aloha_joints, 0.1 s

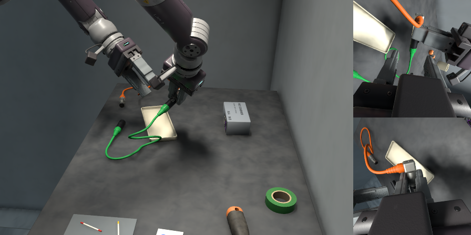R joints 9 48 23 66 48 45 -59, 596 -155 121, 22 49 -84, 31 -86 -42, 18. L joints -17 37 39 68 90 40 -57, 540 -105 147, 24 -75 -62, -7 -65 75, 53. Torso joints 735. Camera 22 -845 543, 56 68 -48, 77 -63 1
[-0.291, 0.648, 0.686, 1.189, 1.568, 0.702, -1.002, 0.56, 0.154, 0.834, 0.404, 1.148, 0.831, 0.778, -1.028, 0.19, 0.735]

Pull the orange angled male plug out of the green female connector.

[-0.307, 0.670, 0.670, 1.175, 1.558, 0.687, -0.977, 0.56, 0.173, 0.815, 0.416, 1.171, 0.891, 0.817, -1.017, 0.00, 0.735]
